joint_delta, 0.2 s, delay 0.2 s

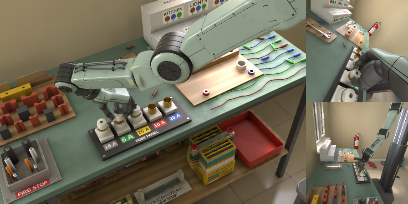R joints -44 41 33 -23 -104 141, 523 306 89, 0 0 -100, -11 -99 0, 26, tips 20 34 148, 31 78 150, 8 79 149, -13 52 67. Torso joints 832. Base. Camera -283 536 975, 64 -29 -71, -47 -88 -6

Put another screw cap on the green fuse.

R491461575469492430503t500499500i500502500m500502500r500500500
